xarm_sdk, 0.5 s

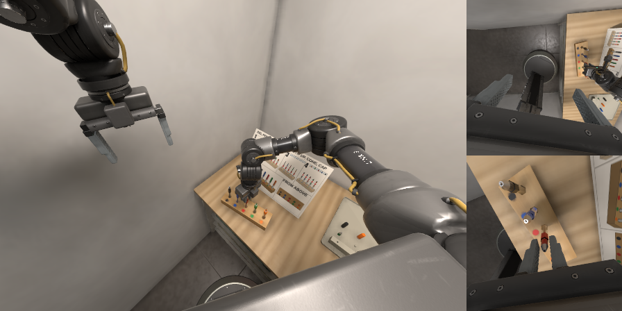R 462 -170 124, 1 0 -100, 43 -90 0, 20. L 430 119 543, -8 -2 -100, 25 -97 0, 110. Base. Camera 128 -20 787, 67 -17 -72, -24 -97 0
right.set_servo_cartesian([461.8, -170.0, 123.7, 179.8, -0.2, 25.4])
right.set_gripper_position(151)
left.set_servo_cartesian([430.2, 119.0, 542.6, -179.9, 5.0, 14.3])
left.set_gripper_position(850)
base.move(0.0, 0.0, 0.0)

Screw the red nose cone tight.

right.set_servo_cartesian([462.0, -169.6, 123.9, 179.8, -0.2, 60.3])
right.set_gripper_position(150)
left.set_servo_cartesian([430.5, 119.2, 542.5, -179.9, 5.0, 14.3])
base.move(0.0, -0.1, 0.0)
